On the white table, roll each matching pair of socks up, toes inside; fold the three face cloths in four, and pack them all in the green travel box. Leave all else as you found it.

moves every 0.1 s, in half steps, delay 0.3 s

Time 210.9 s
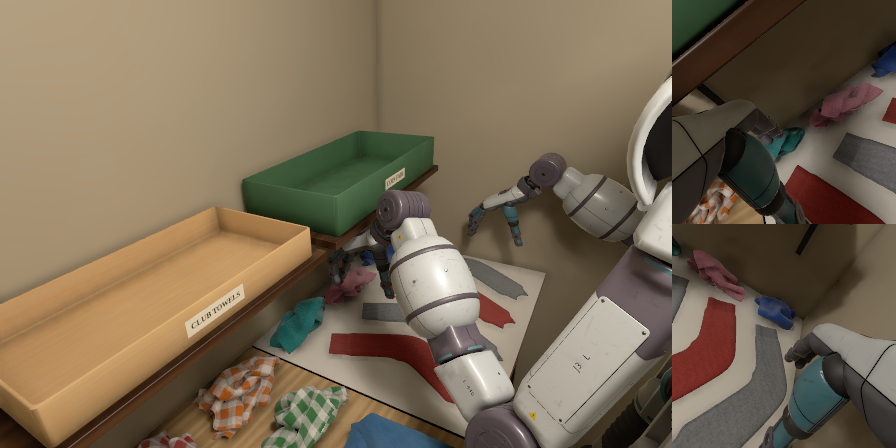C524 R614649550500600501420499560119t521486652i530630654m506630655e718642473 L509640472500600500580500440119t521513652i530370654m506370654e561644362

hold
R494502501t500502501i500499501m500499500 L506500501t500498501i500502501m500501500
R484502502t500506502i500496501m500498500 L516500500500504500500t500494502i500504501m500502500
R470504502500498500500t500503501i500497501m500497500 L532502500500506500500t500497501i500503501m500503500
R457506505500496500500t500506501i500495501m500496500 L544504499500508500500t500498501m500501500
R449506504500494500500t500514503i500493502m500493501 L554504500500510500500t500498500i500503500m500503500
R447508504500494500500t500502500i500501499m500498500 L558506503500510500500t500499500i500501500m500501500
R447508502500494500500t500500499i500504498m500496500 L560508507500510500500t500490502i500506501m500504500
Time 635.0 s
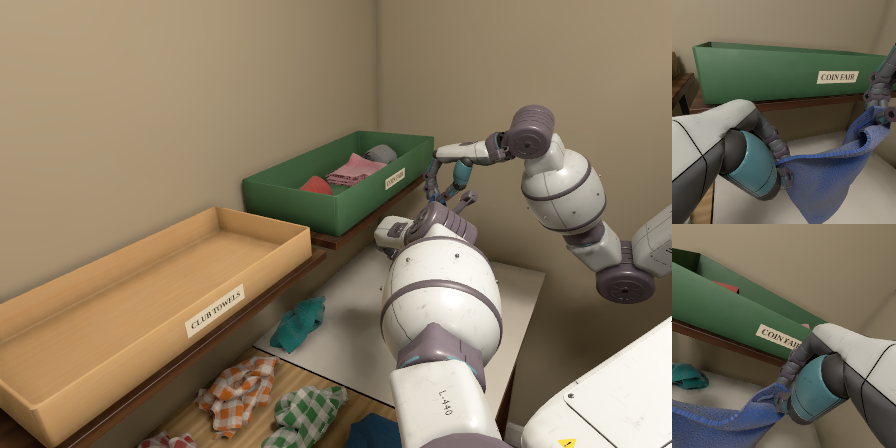C524 R556593491470594519437466570003t522548652i530571653m506572653e663638469 L532609453526581552577515438000t522452652i530431654m506431653e521579294

R504514500493490505500 L498466496484516518500
R504514500493492505500 L502468498486516518500
R502512498494492503500 L500468498487516521500
R500514496494492503500 L502470498487516521500
R500512496493492505500 L500468496487518521500
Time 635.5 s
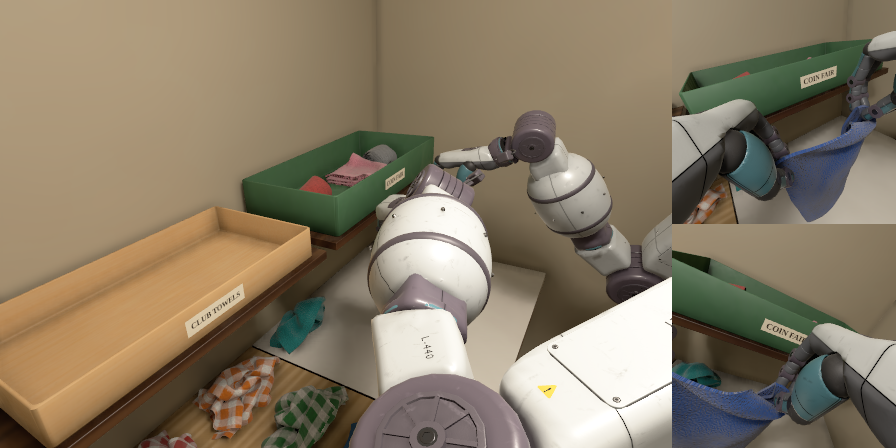C524 R557596491466593511433468567003t522548652i530571654m506572653e669640468 L531601452518591537564518425000t522452652i530431654m506431653e516569298

R501516494491492505500 L500468496487518523500
R499516492492492503500 L502468498489518523500
R497516494492492503500 L504470498489518525500
R497516494491492505500 L504472498489518525500e488466517
R497516492491490505500 L502472498491518525500
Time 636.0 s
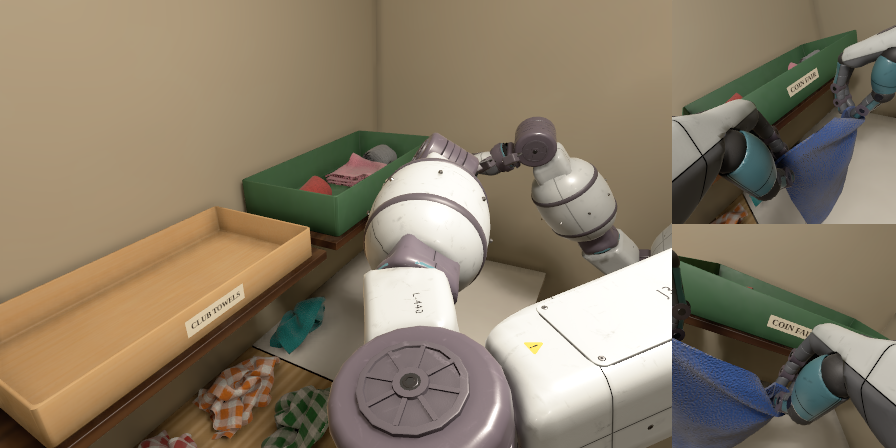C524 R557600489463593502429470564003t522548652i530571653m506572653e673642465 L531594450504596526548521415000t522452652i530431654m506431653e513562302

R497516490491490505500 L502470498491518525500
R495514489490492503500 L504472498491520527500
R493516487489492505500 L504472498493520527500
R493516487489492505500 L504474498495518526500
R495516489492494503500 L504480498495516522500
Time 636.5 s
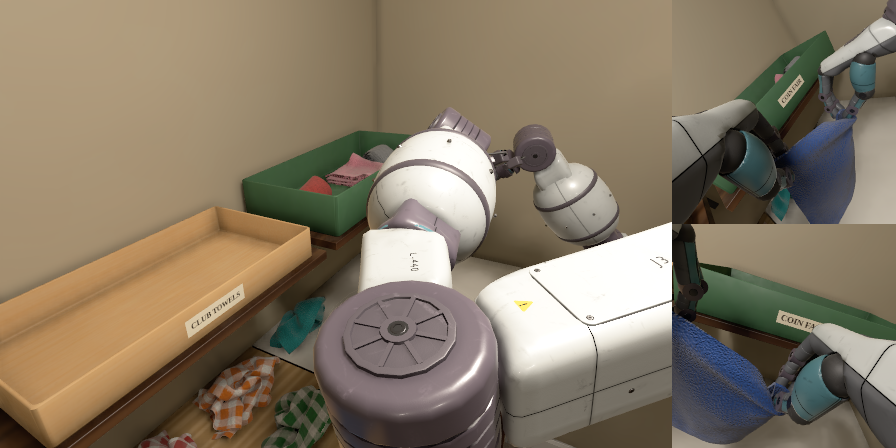C524 R556604487460591492425472560003t522548652i530571653m506572653e677644463 L531587450485597519529522407000t522452652i530431654m506431653e511555306

R497510494494496501500 L504484498496512518500
L500490500
L500496500
L500498500500500500500
L500500500
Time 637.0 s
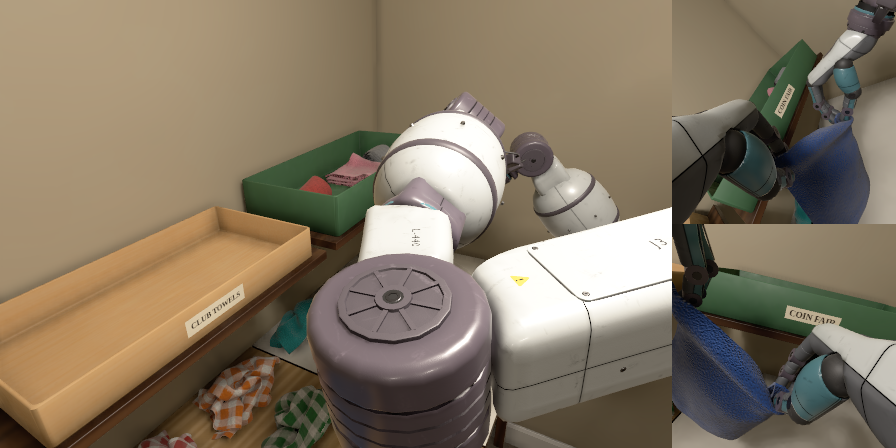C524 R555607484459590485423474559003t522548652i530571653m506572653e678645460 L532582449471594518514523404001t523452652i530431654m506431653e510551307

hold
hold
hold
Ri500495499
Rt500502499i500498499m500501500 L500500500500500502500
